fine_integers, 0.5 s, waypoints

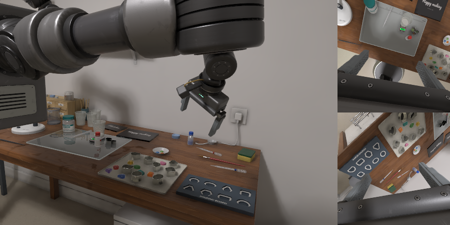R 420 -470 1043, 40 38 -84, 12 88 46, 110. L 424 201 1161, 25 7 -97, 28 -96 0, 110. Base. Camera -191 -743 1209, 83 51 -22, 54 -84 6
41968,-46991,104337,2983,26843,6161,11000,42425,20063,116117,-30485,-4334,-4008,11000,0,0,0

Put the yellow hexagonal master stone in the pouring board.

44300,-36212,101483,1305,27006,9596,11000,42479,20066,116091,-30474,-4335,-3954,11000,0,0,-9
